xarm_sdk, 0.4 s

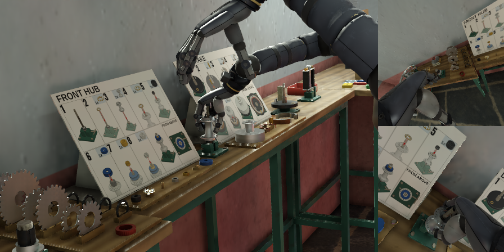R 565 -352 929, 12 4 -99, 91 -39 10, 27, tips 16 24 124, 24 70 125, 6 61 124, -10 42 59, -22 40 54. L 465 353 1190, 0 0 -100, -100 0 0, 96, tips 15 12 123, 21 -106 124, 4 -106 125, -13 -107 122, -28 -104 102. Base. Camera 362 1483 1353, 14 -97 -22, -99 -13 -7
right.set_servo_cartesian([564.6, -352.4, 928.7, 174.4, -5.2, 67.3])
right.set_gripper_position(235)
right.move_thumb(15.6, 23.8, 123.9)
right.move_index(24.2, 69.9, 125.3)
right.move_middle(5.9, 60.8, 124.4)
right.move_ring(-10.0, 41.5, 59.2)
right.move_little(-21.7, 40.3, 54.0)
left.set_servo_cartesian([464.7, 352.8, 1189.8, -180.0, 0.0, -90.0])
left.set_gripper_position(850)
left.move_thumb(15.1, 12.0, 123.1)
left.move_index(21.1, -105.7, 124.2)
left.move_middle(4.0, -106.2, 125.3)
left.move_ring(-12.5, -106.9, 121.5)
left.move_little(-28.1, -104.4, 102.2)
base.move(0.0, 0.0, 0.0)

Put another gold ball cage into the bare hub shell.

right.set_servo_cartesian([564.6, -352.5, 928.7, 174.4, -5.2, 67.3])
right.set_gripper_position(579)
right.move_thumb(15.6, 5.4, 124.0)
right.move_index(24.2, 87.2, 125.3)
right.move_middle(5.9, 86.8, 125.0)
right.move_ring(-10.0, 41.5, 62.7)
right.move_little(-21.9, 40.2, 57.4)
left.set_servo_cartesian([464.8, 352.8, 1189.8, -180.0, 0.0, -90.0])
